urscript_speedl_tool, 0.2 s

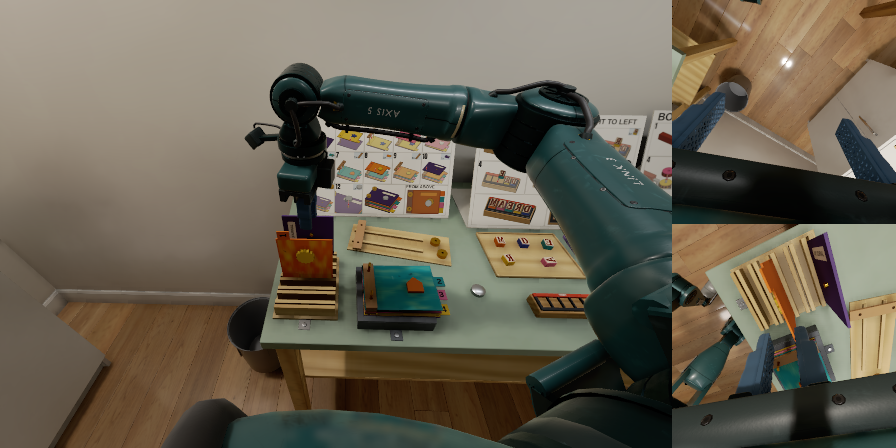R -49 327 382, -1 100 1, 20 -1 98, 22. L -414 127 64, 0 100 0, -93 0 -37, 110. Base. Head -22 42. Camera 542, 0 67 74, 100 0 0

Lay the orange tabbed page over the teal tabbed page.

speedl(in_tool([0.056, 0.007, 0.017, 0.02, -0.01, -0.61]), a=5) # right
rq_move(204) # right
speedl(in_tool([0.000, 0.000, 0.000, 0.00, 0.00, 0.00]), a=5) # left
rq_move(0) # left
set_base([0.000, 0.000, 0.00])
set_head([0.00, 0.00])
